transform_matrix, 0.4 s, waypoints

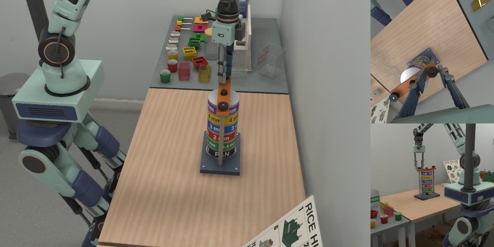R 551 36 283, 0 0 -100, 35 94 0, 39. Base. Camera 568 -1011 934, -11 76 -64, 99 12 -2
matrix: -0.939 0.345 0.003 0.551 0.345 0.939 -0.002 0.036 -0.003 -0.001 -1.000 0.283; gripper: 0.039
base: 0.000 0.000 0.000

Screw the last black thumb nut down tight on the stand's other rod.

matrix: -0.951 0.311 0.001 0.551 0.311 0.951 -0.003 0.036 -0.002 -0.002 -1.000 0.283; gripper: 0.000
